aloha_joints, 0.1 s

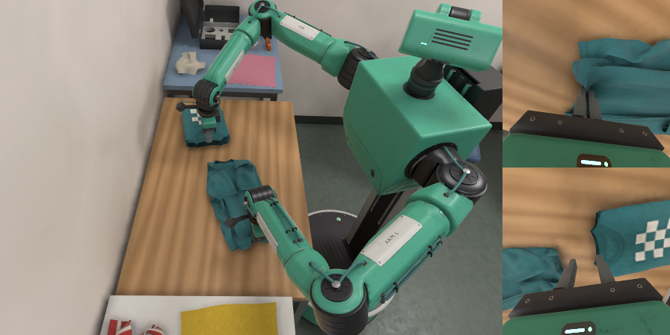R joints 101 55 -117 104 -91 74 48, 570 -342 98, 1 -7 -100, -1 -100 7, 38. L joints 86 28 -110 110 79 -71 84, 486 76 21, 0 0 -100, -1 -100 0, 4. Torso joints 627. Base. Camera 684 582 999, -20 -62 -76, -97 25 5
[1.506, 0.490, -1.921, 1.927, 1.373, -1.236, 1.472, 0.03, 1.769, 0.967, -2.041, 1.819, -1.595, 1.288, 0.843, 0.35, 0.627, 0.000, 0.000, 0.000]

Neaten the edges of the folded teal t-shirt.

[1.505, 0.511, -1.926, 1.940, 1.366, -1.235, 1.467, 0.01, 1.768, 0.967, -2.041, 1.818, -1.595, 1.288, 0.843, 0.35, 0.627, 0.000, 0.000, 0.000]
